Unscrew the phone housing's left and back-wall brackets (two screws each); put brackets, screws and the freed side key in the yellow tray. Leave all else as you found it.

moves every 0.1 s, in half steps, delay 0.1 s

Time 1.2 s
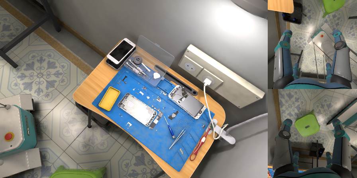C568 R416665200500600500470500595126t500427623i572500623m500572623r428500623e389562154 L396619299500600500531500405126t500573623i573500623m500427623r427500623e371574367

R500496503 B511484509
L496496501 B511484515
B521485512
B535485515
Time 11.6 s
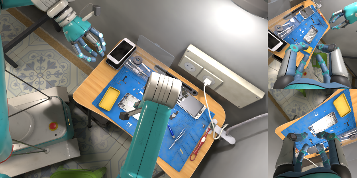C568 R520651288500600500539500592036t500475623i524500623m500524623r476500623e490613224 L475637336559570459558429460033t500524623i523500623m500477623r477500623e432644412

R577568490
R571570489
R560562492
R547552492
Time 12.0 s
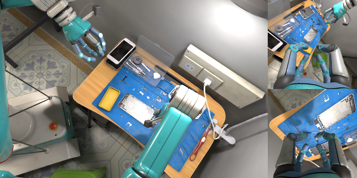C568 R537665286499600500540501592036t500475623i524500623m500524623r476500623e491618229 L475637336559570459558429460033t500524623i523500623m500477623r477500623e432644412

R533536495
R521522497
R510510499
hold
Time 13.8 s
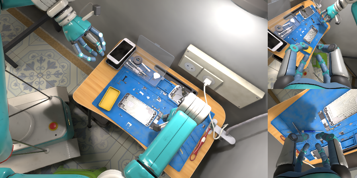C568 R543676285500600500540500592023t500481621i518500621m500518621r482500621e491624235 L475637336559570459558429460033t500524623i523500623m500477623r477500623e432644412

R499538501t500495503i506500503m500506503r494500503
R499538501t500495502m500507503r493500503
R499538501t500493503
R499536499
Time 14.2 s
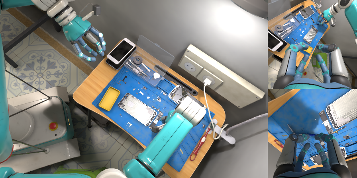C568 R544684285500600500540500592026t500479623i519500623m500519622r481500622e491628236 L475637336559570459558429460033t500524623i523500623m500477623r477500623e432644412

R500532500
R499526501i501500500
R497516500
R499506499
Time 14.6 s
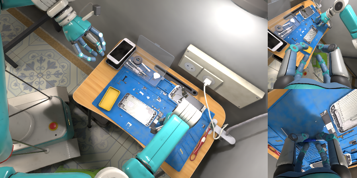C568 R543692285499600500539501592031t500478623i522500623m500522623r478500623e490632237 L475637336559570459558429460033t500524623i523500623m500477623r477500623e432644412

hold
R500500500
hold
hold
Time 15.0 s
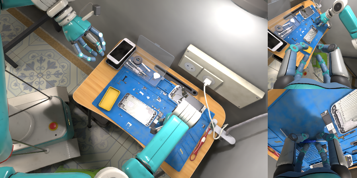C568 R544692285500600500540500592031t500478623i522500623m500522623r478500623e490632237 L474637336559570459558429460033t500524623i523500623m500477623r477500623e432644412

Rt500506500i495500500m500496500r504500500
hold
Ri495500500m500495500r505500500
Rt500507499i495500500m500495500r505500500
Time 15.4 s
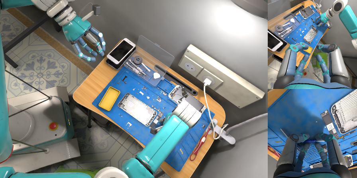C568 R544692285500600499540501592025t500480624i519500623m500519623r481500623e490632237 L474637336559570459558429460033t500524623i523500623m500477623r477500623e432644412

R499500501t500507499i495500500m500495500r505500500
Rt500507499i495500500m500495500r505500500
Rt500506500i494500500m500495500r505500500
Ri494500500m500495500r503500500
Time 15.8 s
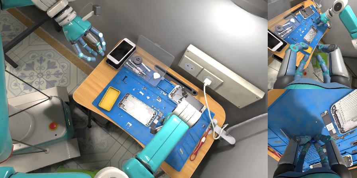C568 R543692285500600500540501592013t500487623i514500624m500514623r486500623e490632237 L475637336559570459558429460033t500524623i523500623m500477623r477500623e432644412

Rt500500499i494500500m500495500r500500499
Rt500499499i493500499m500499500r500500499
Rt500506497i493500496m500494497r507500497
Rt500509497i489500494m500491495r511500496
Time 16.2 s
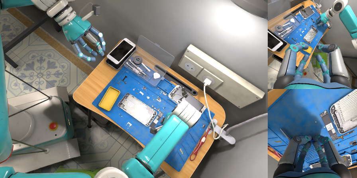C568 R543692286499600500539500592011t500487623i512500625m500511624r486500623e490632237 L474637336559570459558429460033t500524623i523500623m500477623r477500623e432644412

Rm500491495
Ri492500495
Ri494500497r508500496
hold
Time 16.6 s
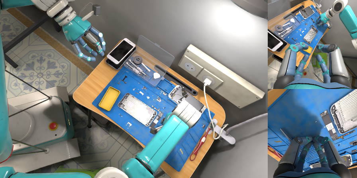C568 R543692285500600500540500592006t500490623i509500623m500510623r489500623e490632237 L475637336559570459558429460033t500524623i523500623m500477623r477500623e432644412

hold
R500476500e500482497
R500448500500502500500
R494416505497510500500t500507496i493500496m500491495r509500495
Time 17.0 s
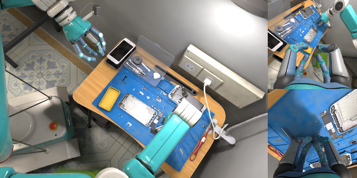C568 R544689285500600500540500592006t500490623i509500623m500510623r489500623e490631237 L475637336558570459558429460033t500524623i523500623m500477623r477500623e432644412

R484406512494522500500t500508496i492500496m500490495r511500495
R472414520489538499500t500509495i491501495m500489494r512501494
R463430525483552502500t500510495i490501495m500487493r513501493
R460440531480560502500t500510494i488501494m500486492r515501491
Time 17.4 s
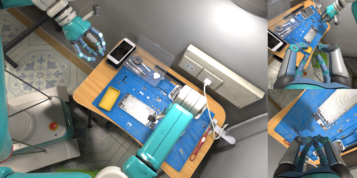C568 R539672288499600494558506581006t500491623i509500623m500510623r489500623e491622237 L475637336559570459558429460033t500524623i523500623m500477623r477500623e432644412

R462440532482562501500t500511493i487501493m500485491r516501490
R460442531482560501500t500512493i486501492m500484490r517501489e496464547
R459444532480560502500t500512493i485501491m500482489r519501488e492454551
R457452530481560506500t500513492i484501490m500481487r520501487e489452553
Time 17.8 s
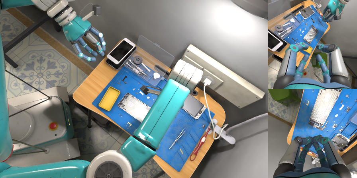C568 R531660295492598481587516547005t500492622i508500623m500510623r489500623e491616246 L475637336558570459558429460033t500524623i523500623m500477623r477500623e432644412

R456464532484560509500e486456553
R456476532485562511500i485501491m500481488r520501487e486470550
R456482535488562514500i485501491m500482489r520501487e486488545
R454484533489560515500i485502491r520501487e491500538
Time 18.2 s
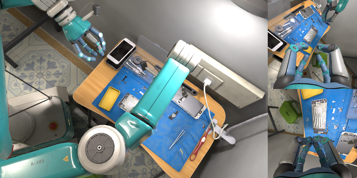C568 R521653302476594477597525502004t500492622i508500622m500509623r489500623e488607257 L475637336559570459558429460033t500524623i523500623m500477623r477500623e432644412

R454484533488560514500i485502491r520502486
R454486533488560514500i486502491r520502486
R454488533489560515500i486502491r520502486
R455492530494560517500i486502492r520502487
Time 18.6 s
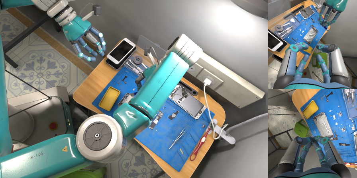C568 R511650309457589485584534458004t500492622i508500622m500509623r489500623e486607263 L475637336559570459558429460033t500524623i523500623m500477623r477500623e432644412

R453496532498562518500i486502492r520502487
R453500529502562520500i486502492r520502486e517514447
R453502532503562519500i486502492r520502486e516514437
R453504529503562519500i486502492r520502486
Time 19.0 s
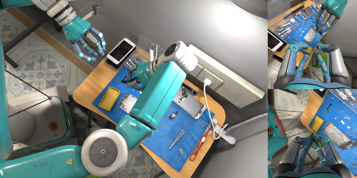C568 R501650317443582506553543426004t500492622i508500622m500509623r489500623e489610256 L475637336559570459558429460033t500524623i523500623m500477623r477500623e432644412

R453504529503560519500i486503492r520502486
R459502526502552517500i486503492r520502486
R466500522502544514500i487503492r521503486
R475500514504532510500i487503493r521503486
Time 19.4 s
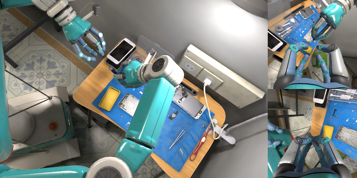C568 R492651323441574532514548413004t500492622i508500622m500509623r489500623e491614243 L475637336559570459558429460033t500524623i523500623m500477623r477500623e432644412

R484498509503520506500i487503493r521503486
R491498505i487503493r521503486
Ri487503493r521503486
Ri487503493r521503486
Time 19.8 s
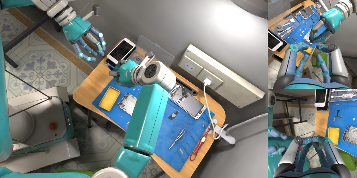C568 R489651326443571540501550413004t500492622i508500622m500509623r489500623e491615237 L475637336559570459558429460033t500524623i523500623m500477623r477500623e432644412

R499498499500500500500i487503493r521503485
Ri487503493r521503485
Ri488504493r521503485
Ri488504493r521503485
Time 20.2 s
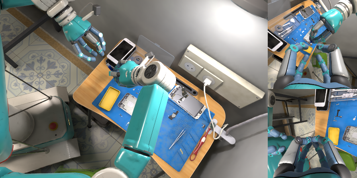C568 R489651325443571540501550413004t500492622i508500623m500509623r489500623e491615237 L475637336559570459558429460033t500524623i523500623m500477623r477500623e432644412

Ri488504493r521503485
R500496500i488504493r521503485
Ri488503493r521503485
Ri488503493r521503485 L500500500
Ri488503493r522504485 L506506497
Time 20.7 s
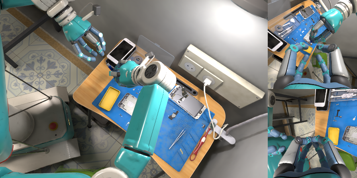C568 R489651326443571540501550413004t500492622i508500622m500509623r489500623e491615237 L475637336559570459558429460033t500524623i523500623m500477623r477500623e432644412

Ri488503493r522504485 L512514495500502503500
Ri488503493r522504485 L517520492501502504500
Ri488503493r522504484 L520524490501502504500
Ri488503493r522504484 L520526487
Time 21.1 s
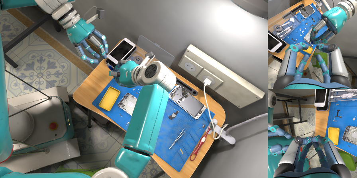C568 R489651326443571540501550413004t500492622i508500622m500509623r490500623e491615237 L477640335557571459559430459033t500524623i523500623m500477623r477500623e432646411

Ri488503493r522504484 L520524487
Ri488503493m501482488r522504484 L518520487
Ri488503493m501482488r522504484 L513514488
Ri488503493m501482488r522504484 L509510492
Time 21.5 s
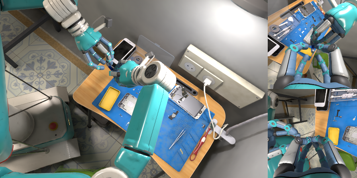C568 R489651326443571540501550413004t500492622i508500622m500509623r490500623e491615237 L482646332556572459559431458033t500524623i523500623m500477623r477500623e432648409

Ri488503493m501482488r522504484 L504506496
Ri488503493m501482488r522504484
Ri488503493m501482488r522504484
Ri488503493m501482488r522504484
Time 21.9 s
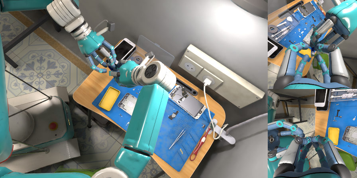C568 R489651326443571540501550413004t500492622i508500622m500509623r490500623e491615237 L483648331556572459559431458033t500524623i523500623m500477623r477500623e432649408

Ri488503493m501482488r522504484
Ri488503493m501482488r522504484
Ri488503493m501482488r522504484 Lt500495500i495500500m500505500r505500500
Ri488503493m501482488r522504484
Ri488503493m501482488r522504484 Lt500495500i495500500m500505500r505500500
Ri488503493m501482488r522504484 Lt500495500i495500500m500505500r505500500
Ri488503493m501482488r522504484 Lt500495500i495500500m500505500r505500500
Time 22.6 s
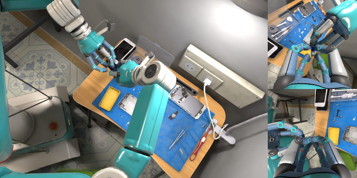C568 R489651326443571540501550413004t500492622i508500622m500509623r490500623e491615237 L483648331556572459559431459025t500519623i519500623m500481623r481500623e432649408

Ri488503493m501482488r522504484 Lt500495500i495500500m500505500r505500500
Ri488503493m501482488r522504484 Lt500495500i494500500m500506500r506500500
Ri488503493m501482488r522504484 Lt500495500i494500500m500506500r506500500
Ri488503493m501482488r522504484 Lt500495500i494500500m500506500r506500500
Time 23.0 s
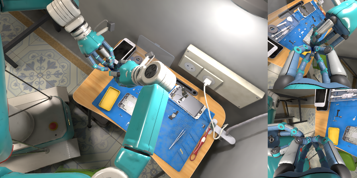C568 R489651326443571540501550413004t500492622i508500622m500509623r490500623e491615237 L483648331556572459559431459013t500513623i514500624m500486624r486500624e432649408

Ri488503493m501482488r522504484 Lt500495500i494500499m500506499
Ri488503493m501482488r522504484 Li494500499m500506499r501500499
Ri488503493m501482488r522504484 Lt500497499i495500498m500505498r506500497
Ri487503493m501482488r522504484 Lt500493496i490500494m500511494r513500493
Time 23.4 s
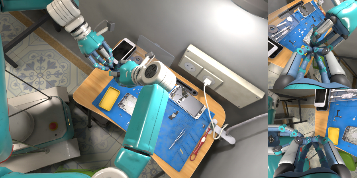C568 R489651326443571540501550413004t500492622i508500622m500509623r490500623e491615237 L483648331556572459559431459005t500509624i509500624m500490624r489500625e432649408

Ri487503493m501482488r522504484 Lt500491494i487500492m500513492r516500492
Ri488503493m501482488r522504484 Lr515500492
Ri488503493m501482488r522504484 Lt500492495i488500493
Ri488503493m501482488r522504484
Ri488503493m501482488r522504484
Ri488503493m501482488r522504484
Ri488503493m501482488r522504484
Rt500509495i492502496m501488493r515502491
Rt500502499i498501499m500497499r504501498
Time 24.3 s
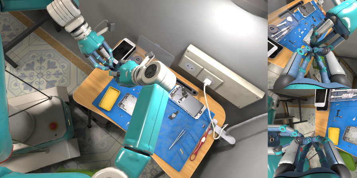C568 R489651326443571540501550413004t500492622i508500622m500509623r490500623e491615237 L483648331556572459559431459004t500509623i508500623m500492623r490500624e432649408

Rt500499500i501500500m500501500r499500500
Rt500498500i503500500m500502500r497500500
Rt500497500i504500500m500503500r496500500
Rt500495500i506500500m500506500r495500500
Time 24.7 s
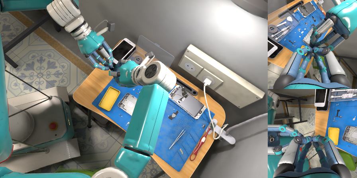C568 R489651326443571540501550413008t500489623i510500623m500511623r487500623e491615237 L483648331556572459559431459003t500509623i508500623m500492623r490500624e432649408

Rt500484500i514500500m500515500r486500500
Rt500474499i521500500m500521500r479500500
Rt500472500i527500501m500526500r474500500
Rt500474500i529500501m500528500r472500500
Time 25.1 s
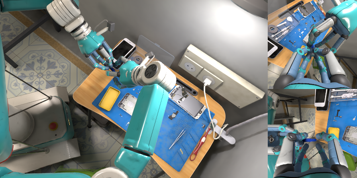C568 R489651326443571540501550413043t500470623i525500623m500526623r473500623e491615237 L483648331556572459559431459003t500509623i508500623m500492623r490500624e432649408

Rt500475501i530500500m500529500r471500500
Rt500475501i530500500m500530500r471500500
Rt500483500i522500499m500522499
Rt500489499
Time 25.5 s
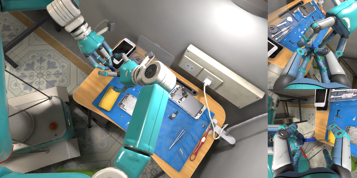C568 R489651326443571540501550413109t500438624i561500624m500560624r439500624e491615237 L483648331556572459559431459003t500509623i508500623m500492623r490500624e432649408

Rt500496499
hold
hold
hold
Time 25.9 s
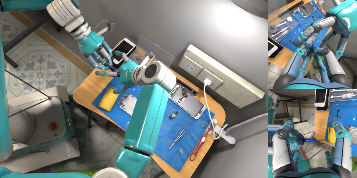C568 R489651326443571540501550413123t500431623i568500623m500568623r432500624e491615237 L483648331556572459559431459003t500509623i508500623m500492623r490500624e432649408

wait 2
R502494496
R510482491
R523470484
R532464476502492496500
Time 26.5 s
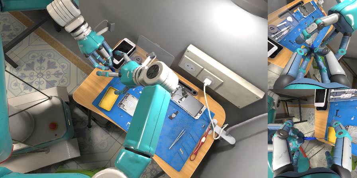C568 R491649324443571540501550413123t500431623i568500623m500568623r432500624e491615237 L483648331556572459559431459003t500509623i508500623m500492623r490500624e432649408

R535470471502482490500 L499494501i489501493m499512493r514501492
R528486474502474485500 L495488510i489501493m499512493r514501492
R522502480502470482500 L491480519i489501493m499512493r513501492
R519508483502468482500 L487470528i488501494m499511494r513501493
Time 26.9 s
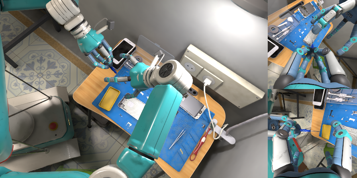C568 R498645319443575533517550415123t500431623i568500623m500568623r432500623e491612238 L482646333556572459559431459003t500509623i508500623m500492623r490500624e432649409

R516508482502468482500 L486464532i488501494m499511493r513501493
R516508482502468482500 L486462535i489501494m499512493r513501493
R518508481502468482500 L484464533i488501493m499512493r513501493
R518508481505468482500 L486470529i488501493m499512493r513501493
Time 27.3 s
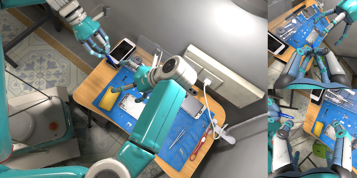C568 R502648314447582522543548423123t500431623i568500623m500568623r432500623e491611242 L480640340556572459559431459004t500509623i508500623m500492623r490500623e430646413

R518508481505468482500 L489474524i489501493m499512493r513501493
R518508481502470482500 L492480515i489501494m499512494r513501493
R516508482502470482500 L495488510i489501494m499512493r513501493
R517508480504468480500 L496494504i489501494m499512493r513501493
